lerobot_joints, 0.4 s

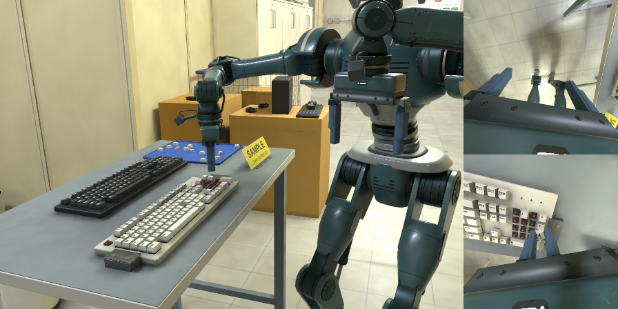R joints 69 69 -78 111 -99 85 83, 410 -327 65, 0 0 -100, -66 -75 0, 17. L joints 101 38 -88 92 -81 98 -125, 489 170 228, 0 0 -100, 0 -100 0, 110. Torso joints 387. Base. Camera 1171 508 419, -68 -68 -28, -70 72 -3
{"right_j1.pos": 69.4, "right_j2.pos": 68.8, "right_j3.pos": -78.5, "right_j4.pos": 110.7, "right_j5.pos": -99.4, "right_j6.pos": 85.4, "right_j7.pos": 83.0, "right_grip.pos": 16, "left_j1.pos": 100.9, "left_j2.pos": 37.6, "left_j3.pos": -88.5, "left_j4.pos": 91.9, "left_j5.pos": -81.1, "left_j6.pos": 97.9, "left_j7.pos": -124.8, "left_grip.pos": 100, "t1.pos": 387.2, "forward.pos": 0.0, "left.pos": 0.0, "turn_left.pos": 0.0}

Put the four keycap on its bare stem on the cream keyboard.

{"right_j1.pos": 70.2, "right_j2.pos": 57.6, "right_j3.pos": -79.1, "right_j4.pos": 101.0, "right_j5.pos": -101.5, "right_j6.pos": 86.1, "right_j7.pos": 108.2, "right_grip.pos": 13, "left_j1.pos": 100.9, "left_j2.pos": 37.6, "left_j3.pos": -88.4, "left_j4.pos": 91.9, "left_j5.pos": -81.0, "left_j6.pos": 97.9, "left_j7.pos": -124.8, "left_grip.pos": 100, "t1.pos": 387.1, "forward.pos": 0.1, "left.pos": 0.0, "turn_left.pos": 0.0}
